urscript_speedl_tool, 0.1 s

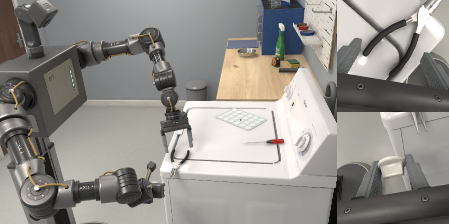R -118 774 965, 17 57 80, 98 0 -21, 39. L -20 728 1161, 10 91 -40, -95 -3 -30, 97. Camera 775, -4 43 90, 100 9 0

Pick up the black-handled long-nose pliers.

speedl(in_tool([0.000, 0.000, 0.000, 0.00, 0.00, 0.00]), a=5) # right
rq_move(187) # right
speedl(in_tool([-0.014, -0.005, 0.002, -0.41, 0.07, 1.01]), a=5) # left
rq_move(31) # left
